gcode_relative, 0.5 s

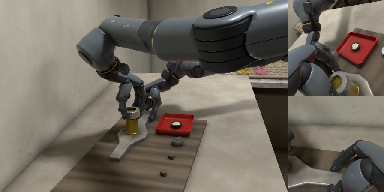R 686 47 824, -9 52 -85, 100 5 -8, 14, tips 17 25 124, 25 65 124, 6 45 63, -13 42 57. L 658 160 893, 0 0 -100, 10 99 0, 39, tips 17 -16 124, 26 -72 125, 6 -71 125, -14 -43 56. Base. Camera 193 833 1230, 50 -80 -34, -85 -52 -4

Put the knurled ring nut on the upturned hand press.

T1 G91 G1 X0.0 Y0.0 Z0.0 A0.0 B0.0 C0.0 S0.0
T2 G91 G1 X-0.9 Y5.1 Z-1.6 A0.2 B-0.1 C19.2 S52.7
T2 M100 (thumb) -0.3 11.2 0.2
T2 M100 (index) 1.2 -10.8 0.3
T2 M100 (middle) 0.0 -11.9 0.3
T2 M100 (ring) -0.1 1.1 3.0
